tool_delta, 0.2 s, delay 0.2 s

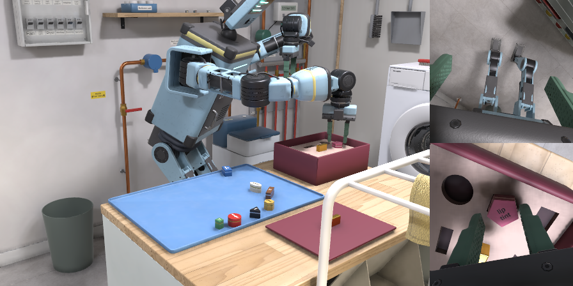R 433 436 1514, 0 100 0, 94 -1 -33, 42. L 324 264 1936, 0 100 0, -39 0 -92, 110. Base. Camera 535, 0 29 96, 100 0 0

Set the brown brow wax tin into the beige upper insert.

R428469484500500500497 L500500500
